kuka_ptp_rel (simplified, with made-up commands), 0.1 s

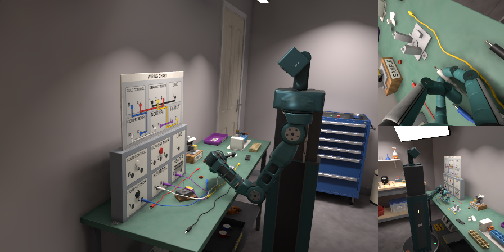R joints 91 17 107 -77 -89 -125, -130 -395 896, -64 -8 -76, 76 9 -64, 20, tips 0 29 107, 11 6 150, -12 7 150. Torso joints 588. Base. Camera 1392 102 1504, -89 -41 -21, -42 91 3

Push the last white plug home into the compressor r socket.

PTP_REL {A1 -1.70, A2 -0.32, A3 1.78, A4 -2.70, A5 0.27, A6 -1.08}
GRIP(5.1)
